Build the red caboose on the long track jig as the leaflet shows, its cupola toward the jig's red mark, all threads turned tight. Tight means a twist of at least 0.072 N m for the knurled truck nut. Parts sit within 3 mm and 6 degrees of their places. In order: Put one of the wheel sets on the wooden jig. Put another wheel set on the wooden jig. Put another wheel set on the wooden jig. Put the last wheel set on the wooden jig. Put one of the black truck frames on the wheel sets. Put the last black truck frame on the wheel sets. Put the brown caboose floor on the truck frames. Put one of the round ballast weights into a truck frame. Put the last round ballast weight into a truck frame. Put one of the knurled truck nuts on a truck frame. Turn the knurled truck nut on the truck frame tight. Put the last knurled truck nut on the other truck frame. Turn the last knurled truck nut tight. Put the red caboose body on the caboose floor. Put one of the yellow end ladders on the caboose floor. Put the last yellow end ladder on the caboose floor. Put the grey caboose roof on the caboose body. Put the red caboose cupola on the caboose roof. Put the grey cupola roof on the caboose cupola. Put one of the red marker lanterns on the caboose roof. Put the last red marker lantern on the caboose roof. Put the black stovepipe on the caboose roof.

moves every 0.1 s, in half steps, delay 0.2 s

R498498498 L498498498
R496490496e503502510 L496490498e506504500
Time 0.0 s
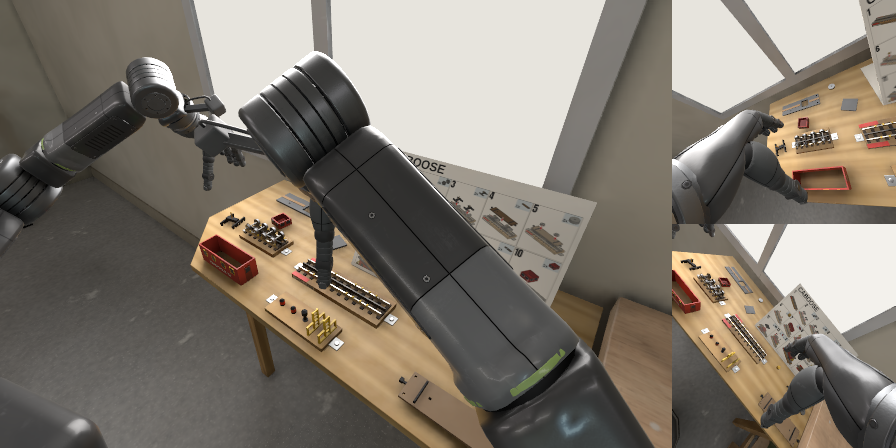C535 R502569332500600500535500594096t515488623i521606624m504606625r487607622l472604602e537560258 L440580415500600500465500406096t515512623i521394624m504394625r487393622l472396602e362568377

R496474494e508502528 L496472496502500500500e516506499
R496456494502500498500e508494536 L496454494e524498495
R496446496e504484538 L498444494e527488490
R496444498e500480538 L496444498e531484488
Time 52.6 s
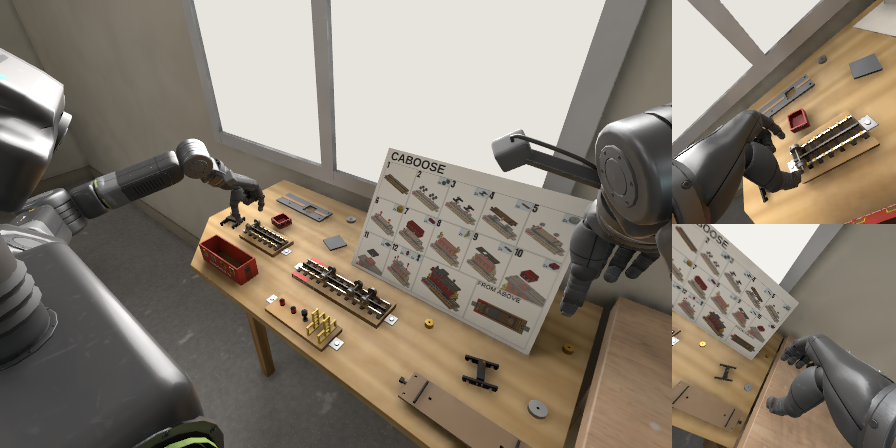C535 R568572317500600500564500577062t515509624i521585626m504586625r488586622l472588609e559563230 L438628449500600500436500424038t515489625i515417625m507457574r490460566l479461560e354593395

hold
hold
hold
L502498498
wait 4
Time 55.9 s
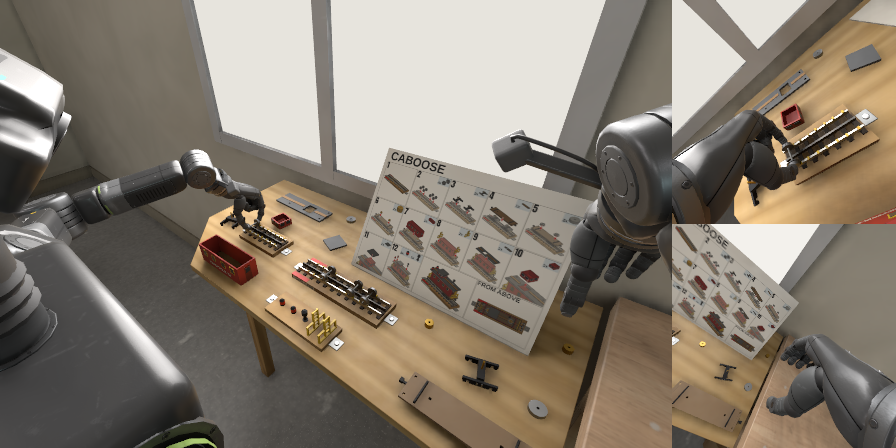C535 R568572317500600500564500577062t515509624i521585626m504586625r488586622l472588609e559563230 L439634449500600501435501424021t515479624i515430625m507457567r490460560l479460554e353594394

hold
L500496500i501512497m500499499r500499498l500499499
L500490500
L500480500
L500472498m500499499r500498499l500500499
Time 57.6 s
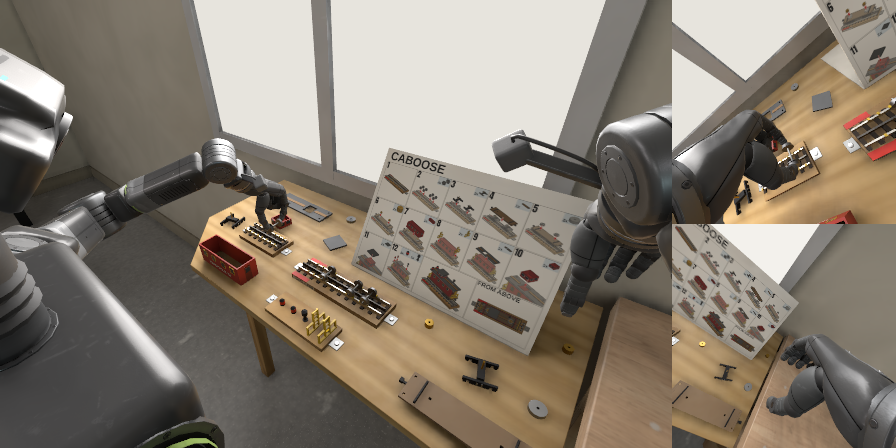C535 R568572317500600500564500577062t515509624i521585626m504586625r488586622l472588609e559563230 L463622426499600500436499423022t515479624i515430625m507455562r490457556l478458551e375600402

L576510425498498500500e586518505
L572518428
L557528443t500489498
L538536460
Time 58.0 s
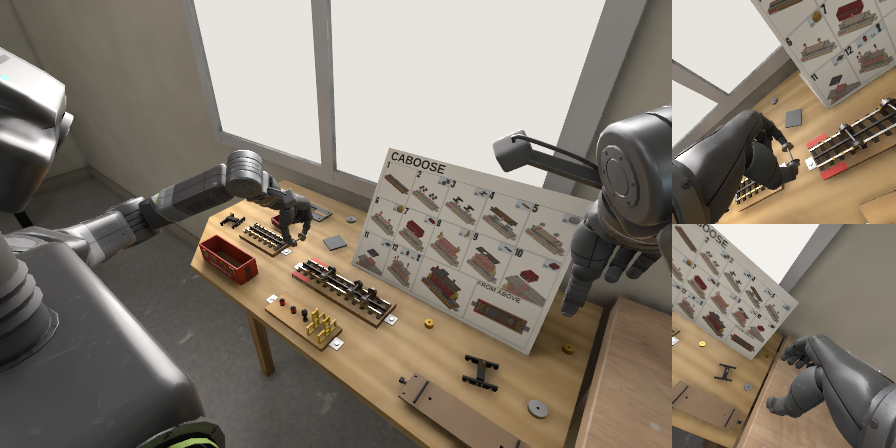C535 R568572317500600500564500577062t515509624i521585626m504586625r488586622l472588609e559563230 L477623412499600499436499423022t515479624i515430625m507455562r490457556l478458551e389604403

L517532479
L504524492
L498514500
L496508502
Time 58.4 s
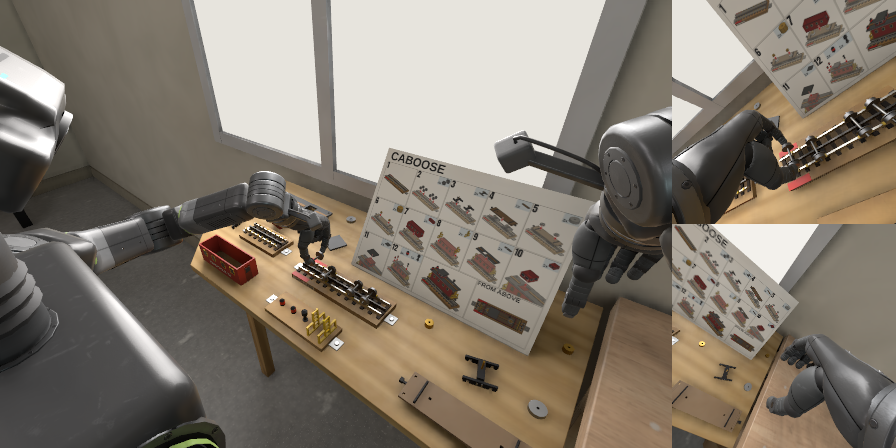C535 R569572317500600500564500577062t515509624i521585626m504586625r488586622l472588609e559563230 L486630403499600499437498423022t515479624i515430625m507455562r490457556l478458551e398609401

hold
L498500500
hold
hold
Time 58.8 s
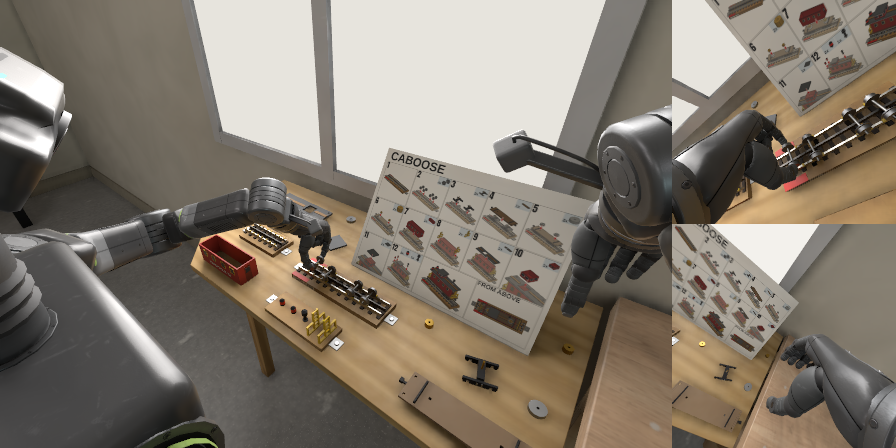C535 R569572317500600500564500577062t515509624i521585626m504586625r488586622l472588609e559563230 L486632403499600499437498423022t515479624i515430625m507455562r490457556l478458551e398609401

hold
hold
L496498500
L494498500
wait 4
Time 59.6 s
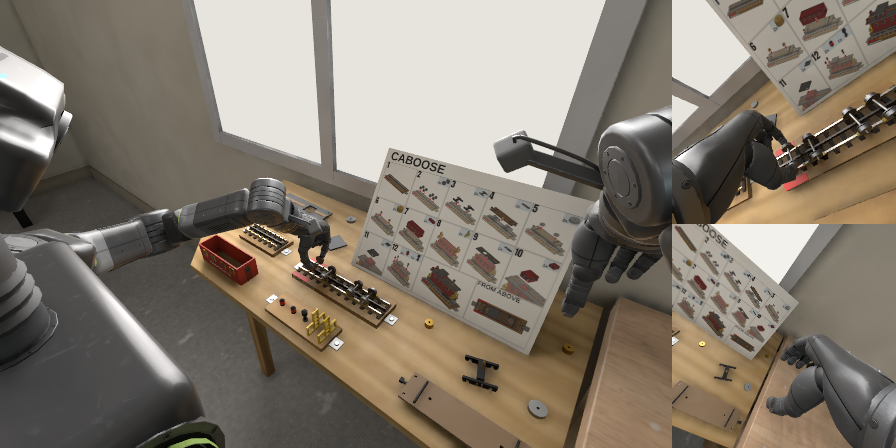C535 R569572317500600500564500577062t515509624i521585626m504586625r488586622l472588609e559563230 L486632403499600499437498423022t515479624i515430625m507455562r490457556l478458551e397609401

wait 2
L498500500498502502500
L500504500
L500506500498502502500
L498508498
L496508498
L496506500
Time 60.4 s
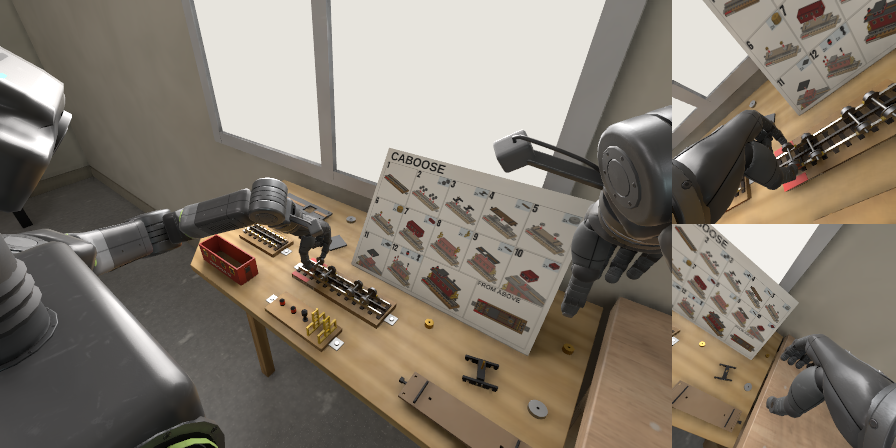C535 R569572317500600500564500577062t515509624i521585626m504586625r488586622l472588609e559563230 L486633403497600498436496424022t515479624i515430625m507455562r490457556l478458551e398609401

L498504500
hold
hold
hold
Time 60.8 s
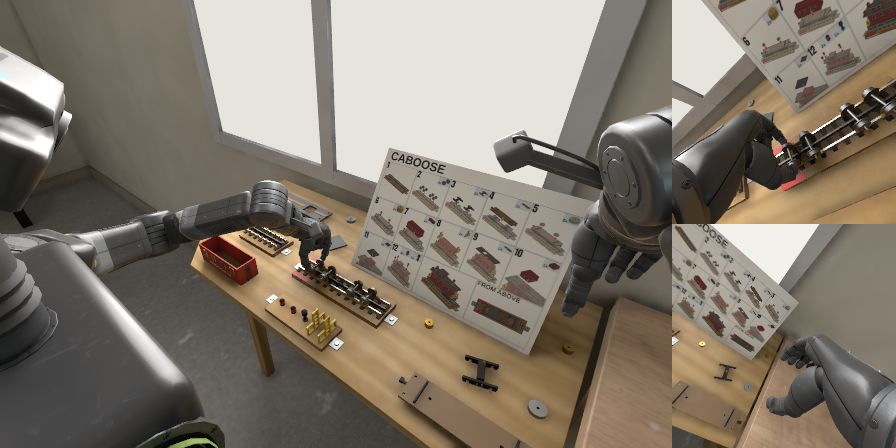C535 R568572317500600500564500577062t515509624i521585626m504586625r488586622l472588609e559563230 L486634403497600497436496424022t515479624i515430625m507455562r490457556l478458551e397610401

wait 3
Lt500494499i501506499
Lt500501500i500501500
Li500499500
Lt500501500i500498500
Lt500502500i500497500
Lt500503500i500497500
Lt500509500i500489500m500501504r500502504l500501503
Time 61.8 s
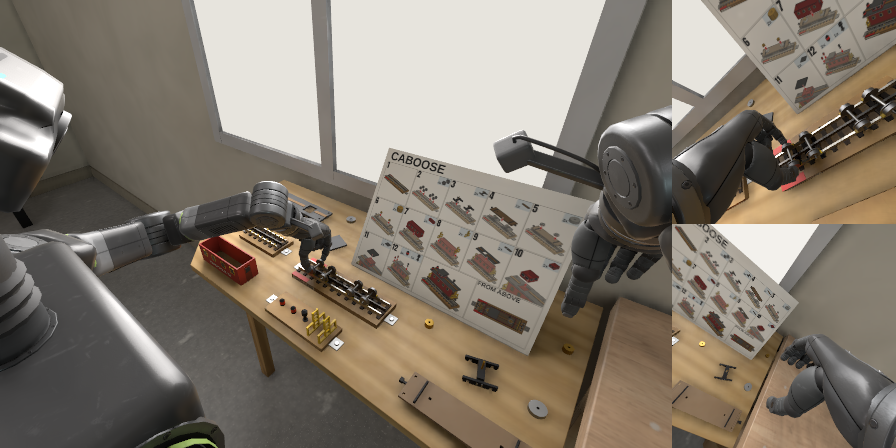C535 R569572317500600500564500577062t515509624i521585626m504586625r488586622l472588609e559563230 L486634403497600498436496424024t515481624i515429625m507455562r490457556l478458551e397610400

Lt500507500i500488500m500502507
Lm500501508r500502507l501502506
Lt500501500i500498500m500501507l501501503
Lm499500505
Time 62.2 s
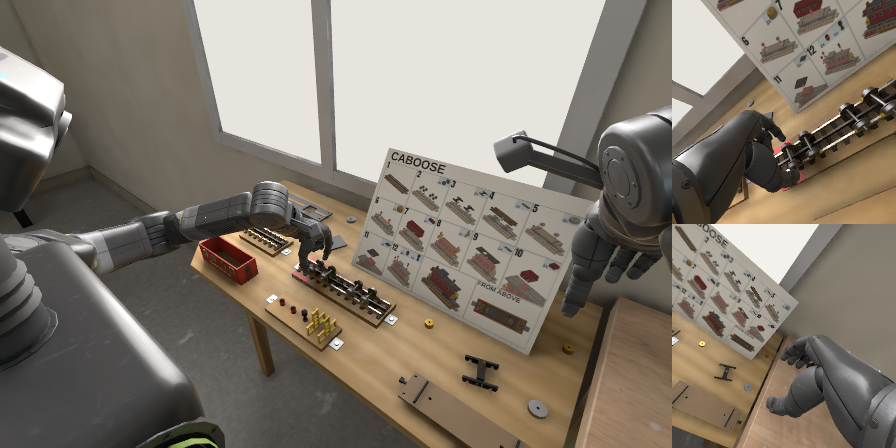C535 R569572317500600500564500577062t515509624i521585626m504586625r488586622l472588609e559563230 L486635403497600497436496424035t515488624i515419625m507456566r490459558l478459553e397610400

Lr500500502l500500502
L496494500r500500502
L496488498
L496480498r500500502l500500502
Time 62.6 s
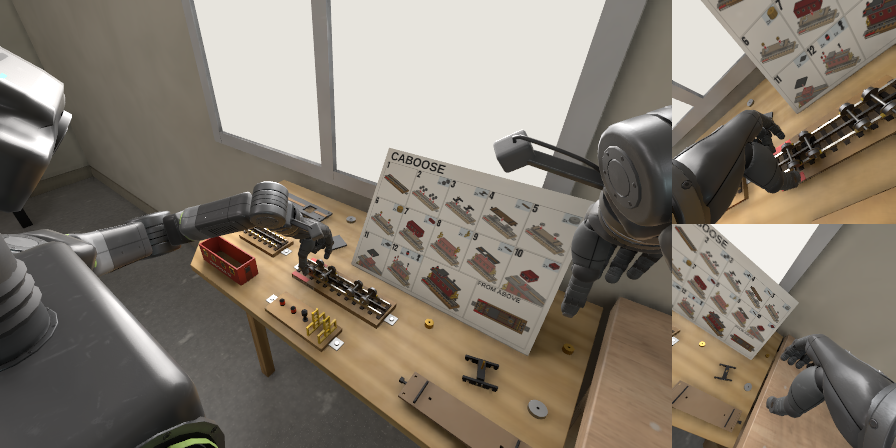C535 R569572317500600500564500577062t515509624i521585626m504586625r488586622l472588609e559563230 L486635403497600497436496424037t515489624i515417625m506457574r490459564l478460557e397610401

L498474498
L498472500
L498476500l501501501
L498484500
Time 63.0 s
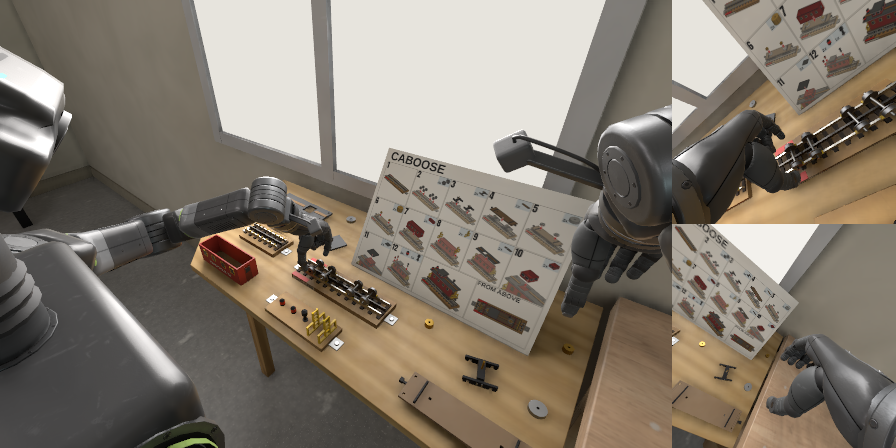C535 R569572317500600500564500577062t515509624i521585626m504586625r488586622l472588609e559563230 L486631403497600497436496424037t515489624i515417625m506457574r490459566l478460559e398608401

hold
hold
hold
Li501499500m500500501
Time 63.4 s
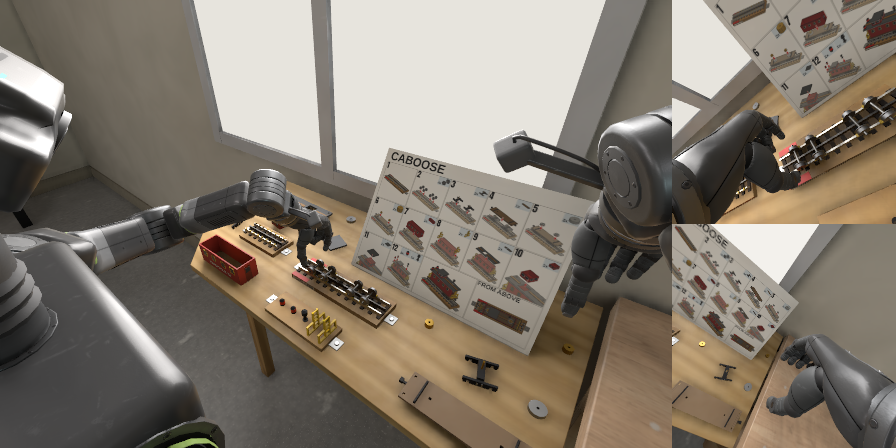C535 R569572317500600500564500577062t515509624i521585626m504586625r488586622l472588609e559563230 L486628403497600497436496424037t515489624i515417625m506457574r490459566l479461560e399608402

Lt500505501i502493501m500499512
Lt500514501i505485501m499486535
Lt500520499i505483500m499463547
Lt501518498i506485498m501442538
Li505491498m501455518
Lm501472502
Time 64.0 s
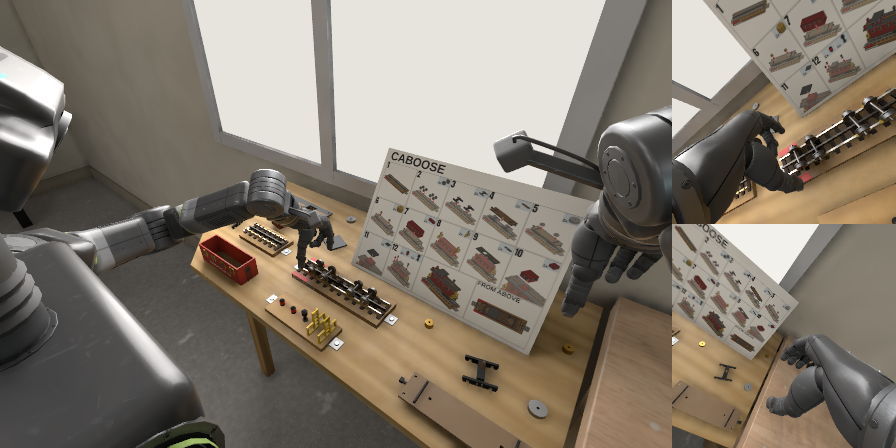C535 R569572317500600500564500577062t515509624i521585626m504586625r488586622l472588609e559563230 L486628403497600497436496424072t515505625i520401626m505435617r490459566l479461560e399608402

Lm501488499
hold
hold
Lm500499500
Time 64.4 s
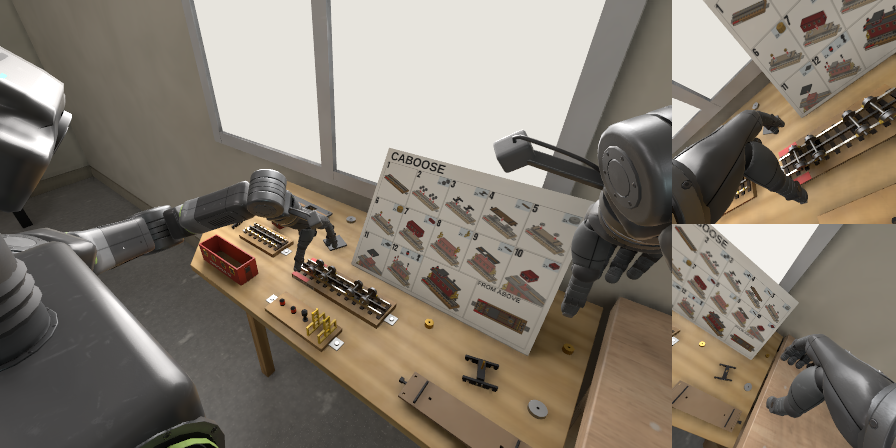C535 R569572317500600500564500577062t515509624i521585626m504586625r488586622l472588609e559563230 L486628403497600497436496424096t515512623i524394624m506396625r490459566l479461560e399608402

Lt500497501i500502501m500501500
L485496509500492500500t500489501i500510501m500506500
L467494524502478500500t499484501i500515501m500512500
L447490545502462500500t499486500m500512500e470490506
L430488562502448500500t500489500i500510500m500512500e462486506
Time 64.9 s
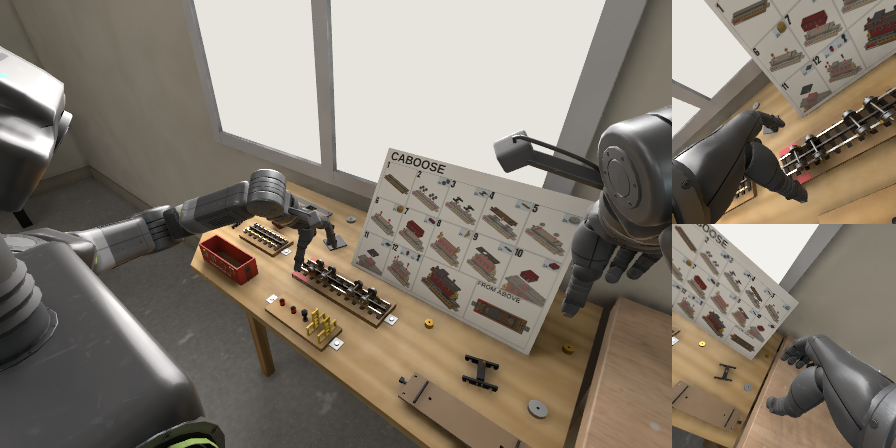C535 R569572317500600500564500577062t515509624i521585626m504586625r488586622l472588609e559563230 L484628404497600497439496421091t516506624i524401626m507397625r490459566l479461560e397607402

L418488573502440500500t500494500i500505500m500510500e460486504
L414490575502436502500i500505500m500505500e464490502
L416490575502436502500t500498500i500499500m499500500e466486502
L416490575502436502500t500494500i500502500m500501500r500500499l500499499e462466508
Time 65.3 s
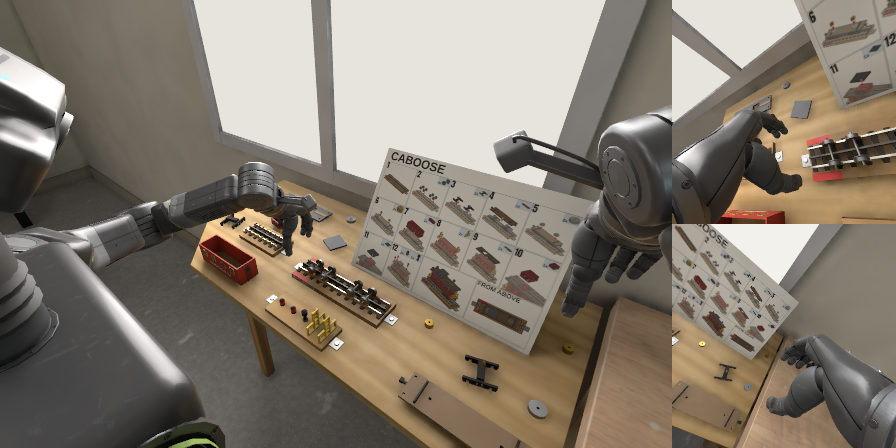C535 R568572317500600500564500577062t515509624i521585626m504586625r488586622l472588609e559563230 L470626417498600498472497404065t515492624i524413626m506412625r490459566l479461560e389605403

L414490575502434500500t500500501i500501500m500502500r499500500l500499500e459446512
L414494575502434500500t500501500e461440512
L414494575502436500500e466444508
L416494575502436502500e474452506
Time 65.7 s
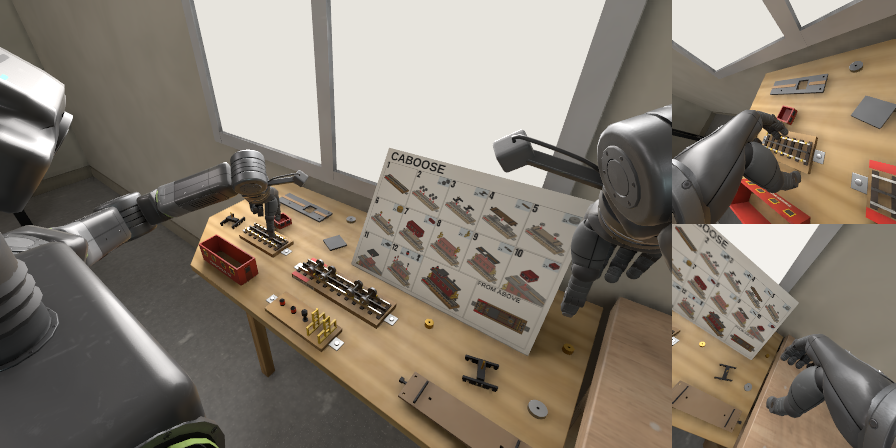C535 R568572317500600500564500577062t515509624i521585626m504586625r488586622l472588609e559563230 L455625431499600498512498401060t515489625i524414625m506413625r490459566l479461559e383599404

L414496575502434502500l500501500e482468503
L416500575502436500500e492480502
L416504573502436500500e498486502
L416508573502438500500e504486504
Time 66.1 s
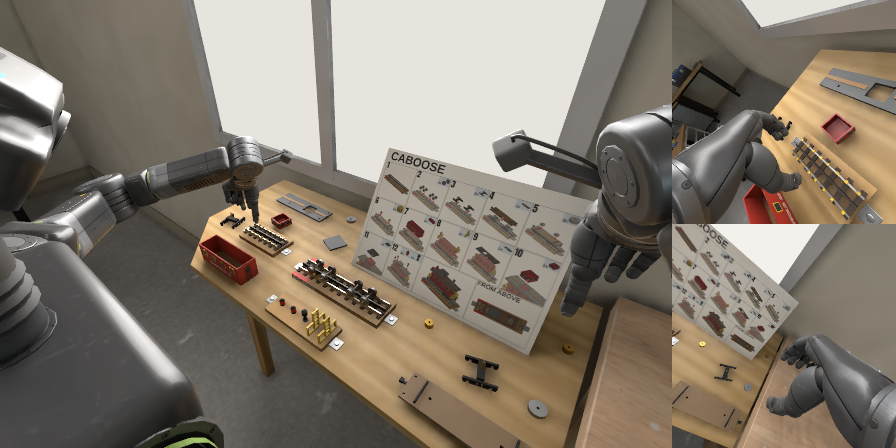C535 R568572317500600500564500577062t515509624i521585626m504586625r488586622l472588609e559563230 L438624447499600499555500417062t515491624i524415625m506414625r490459566l479461560e378589405

L429516560502448500500e508494504
L450526543502462500500e512502503
L471524526502478502500
L488518509500490502500
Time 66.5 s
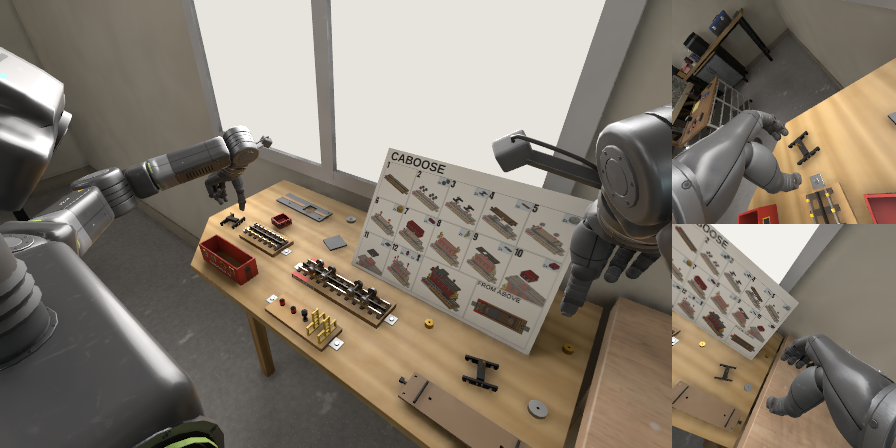C535 R568572317500600500564500577062t515509624i521585626m504586625r488586622l472588609e559563230 L421627462500600499587499450062t515491624i524415625m506414625r490460566l478461560e378587406

L498510500500498500500
hold
hold
hold
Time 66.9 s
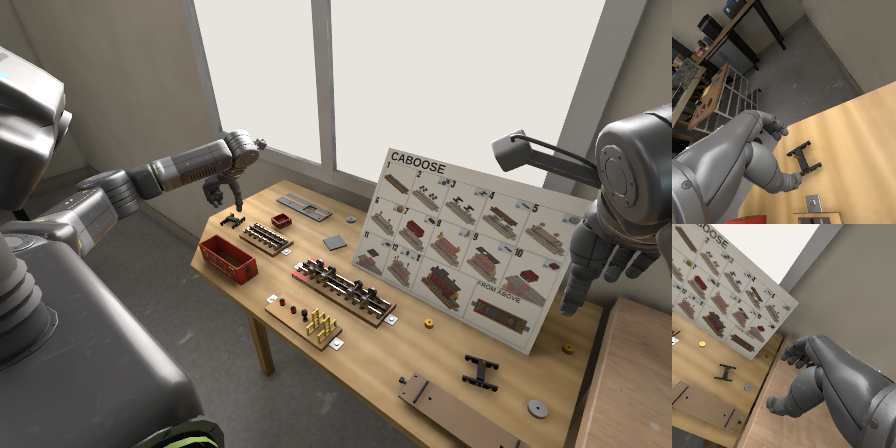C535 R568572317500600500564500577062t515509624i521585626m504586625r488586622l472588609e559563230 L419631465500600499590500457062t515491624i524415625m506414625r490460566l478461560e379588406

hold
hold
L500496498
hold
hold
L500498498
hold
L500498498
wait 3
L500512498
L500526498502502500500
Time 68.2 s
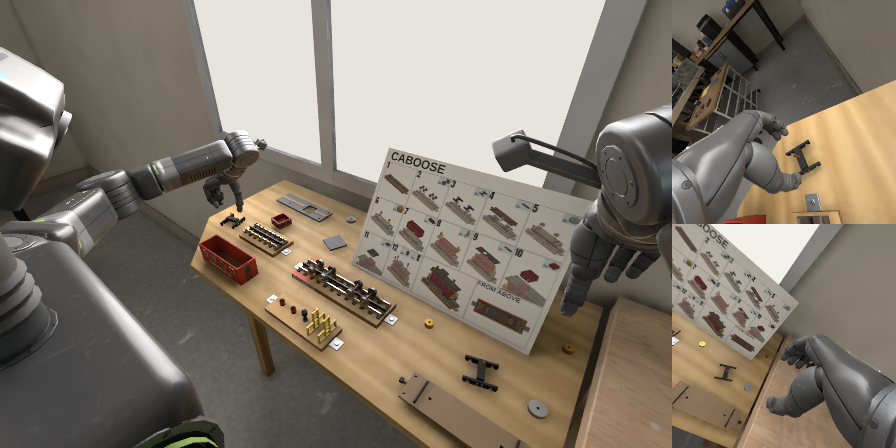C535 R568572317500600500564500577062t515509624i521585626m504586625r488586622l472588609e559563230 L419631465500600499590500456062t515491624i524415625m506414625r490460566l478461560e379588406

L500540498
L500542498
L500536500
L500528500t500497500i500503500m500503500
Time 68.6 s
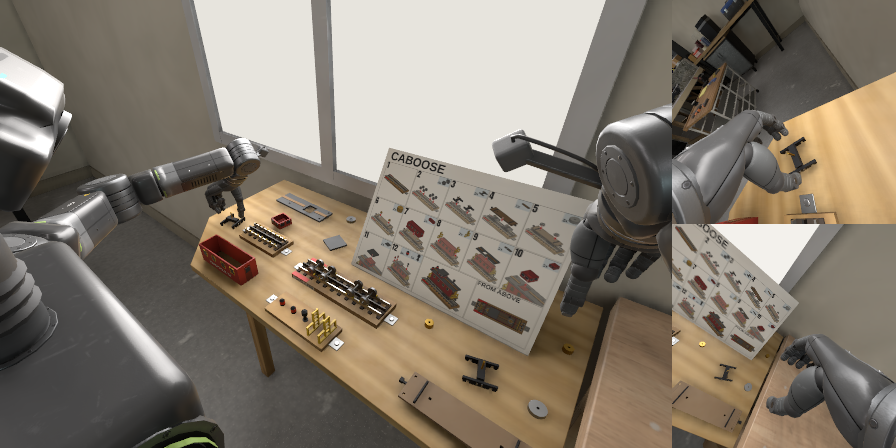C535 R568572317500600500564500577062t515509624i521585626m504586625r488586622l472588609e559563230 L419638465500600500590500456062t515491624i524415625m506414625r490460566l478461560e379591405

L498518498t500495500i500505500m500505500
L498510498t500495500m500505500
Lt500495500i500505500m500505500
Lt500496500i500505500m500505500
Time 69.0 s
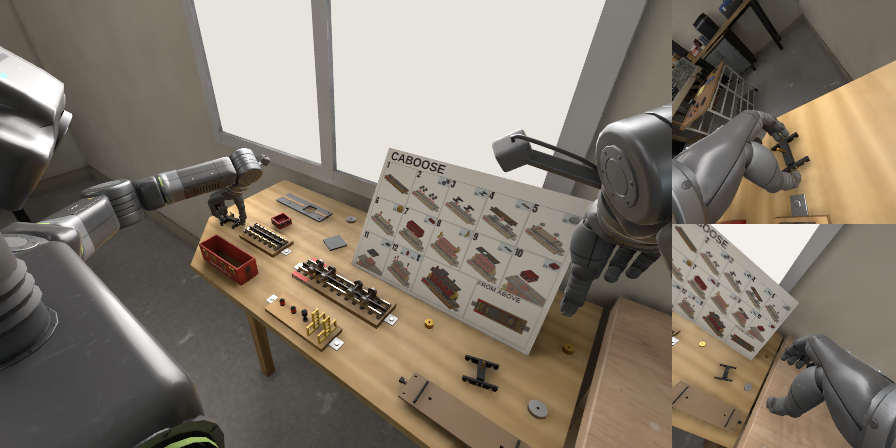C535 R568572318500600500564500577062t515509624i521585626m504586625r488586622l472588609e559563230 L419643465500600500590500456055t515488624i524418625m506418625r490460566l478461560e380593405

Lt500496500i500505500m500505500
Lt500496500i500505500m500505500
Lt500499500i500501500m500501500
Lt500494499i500502499m500502499r500500499l501500499
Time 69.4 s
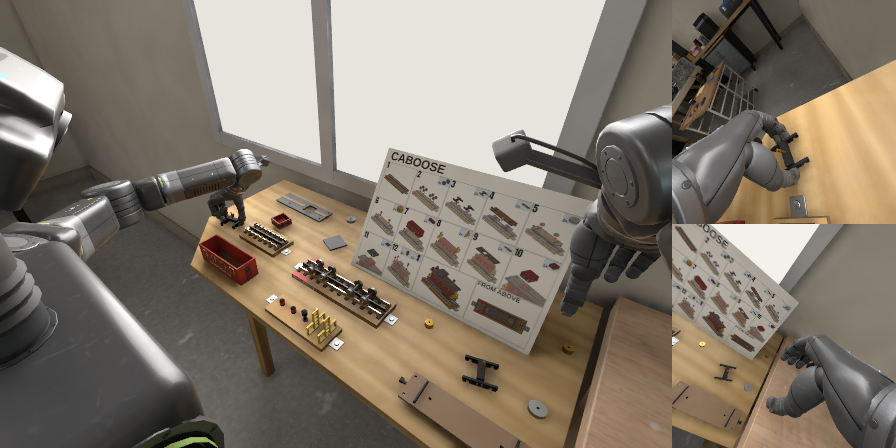C535 R568572317500600500564500577062t515509624i521585626m504586625r488586622l472588609e559563230 L419643465500600500590500456046t515485625i524424626m506424626r490460566l478461560e380593405

Lt501488498i499505499m500504498r500500497l501500497
Lt501485498i499507499m500506498
Lr500500497
Lt501486498i499508499m500508499r500500497l501499497
hold
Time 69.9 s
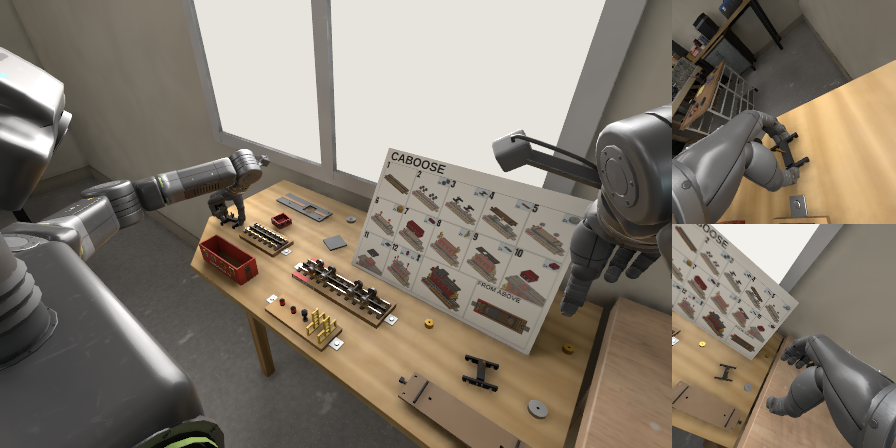C535 R568572317500600500564500577062t515509624i521585626m504586625r488586622l472588609e559563230 L419643465500600500590500456045t515483624i524424625m506423625r490460564l479461557e380593405

Lr500500497
Li500508499r500499497l500500498
hold
Lr500499497l500500498
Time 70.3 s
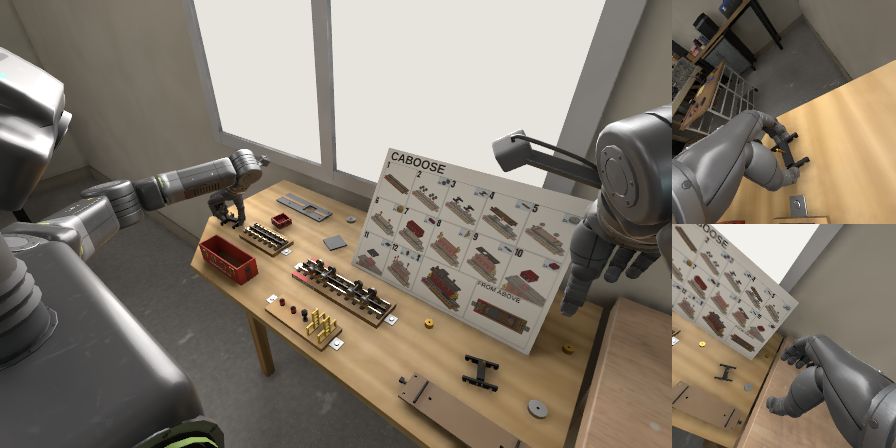C535 R568572317500600500564500577062t515509624i521585626m504586625r488586622l472588609e559563230 L419643465500600500590500456044t515483624i523424625m506424625r490460560l479460554e380593405

hold
hold
L500490498r500499499l500499499
L500480498
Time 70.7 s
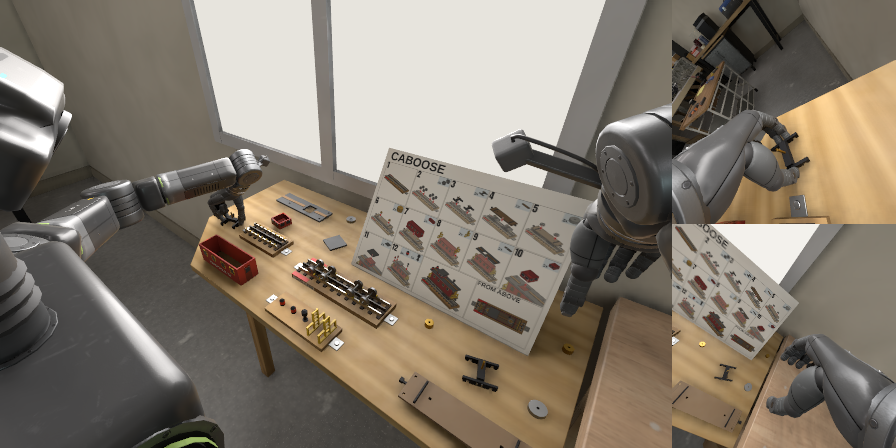C535 R568572317500600500564500577062t515509624i521585626m504586625r488586622l472588609e559563230 L419643465500600500590500456044t515483624i524424625m507424625r490459557l479460552e380593405

L498468498
L500460496500502500500r500499499l500499499
L515442483500512500500
L534432468500526500500
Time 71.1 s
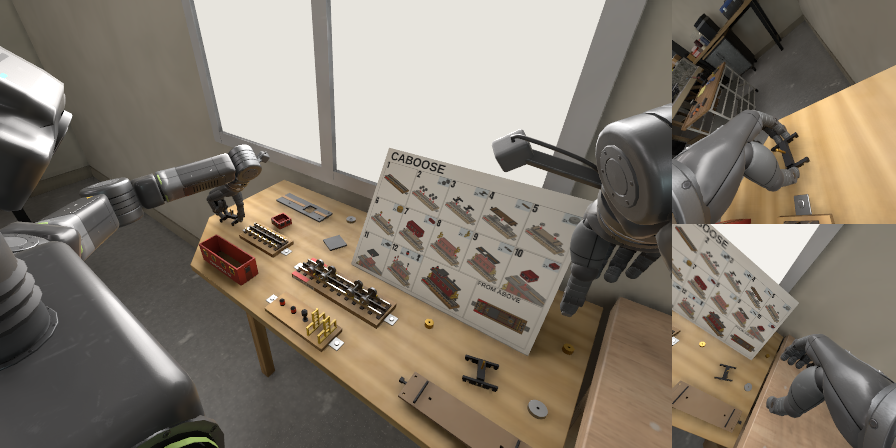C535 R568572318500600500564500577062t515509624i521585626m504586625r488586622l472588609e559563230 L419638465500600500589500455044t515483624i524424625m507424625r490458557l478459551e379591405

L555436447500542500500e488476503
L572448432500554500500e492478502
L581462421498560500500
L585470419498564500500
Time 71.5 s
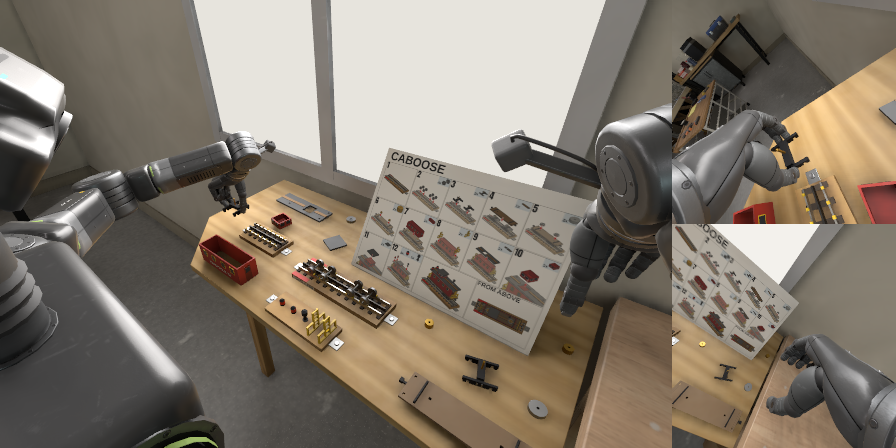C535 R568572317500600500564500577062t515509624i521585626m504586625r488586622l472588609e559563230 L430626455500600500574501433044t515483624i524424625m507424625r490457556l478458551e377587406

L585478419498564498500
L587482419500564498500
L587488419500564500500e520500505
L587492419498566500500e528496506
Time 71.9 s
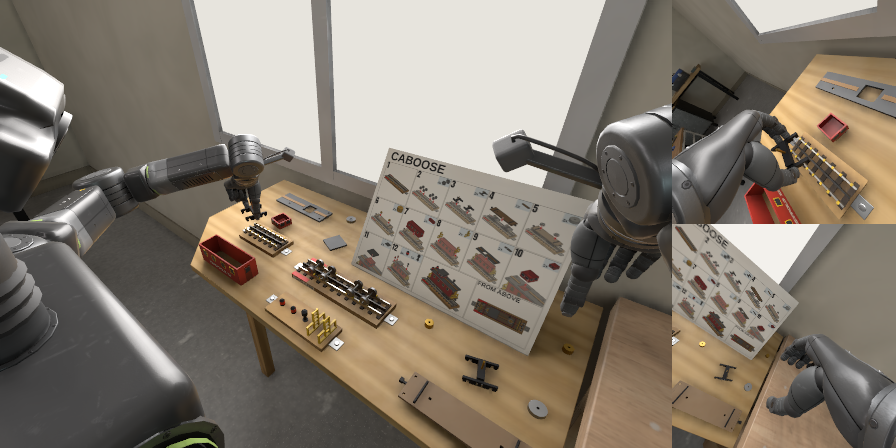C535 R568572317500600500564500577062t515509624i521585626m504586625r488586622l472588609e559563230 L445621441500600500543500410044t515483624i524424625m507424625r490457556l478458551e378587406

L587494419498566500500
L585498419498564498500
L587500417500566498500
L585504419500566498500
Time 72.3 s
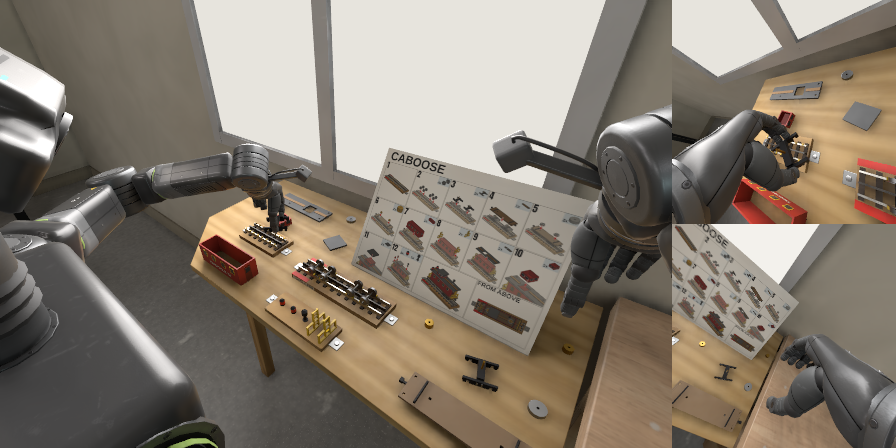C535 R568572317500600500564500577062t515509624i521585626m504586625r488586622l472588609e559563230 L463620424499600500497500400044t515483624i524424625m507424625r490457556l478458551e384587407

L583512421500564498500e544506501
L580518423498560498500e544508499
L564526438498548500500e538514498
L546532457500534500500e526518496
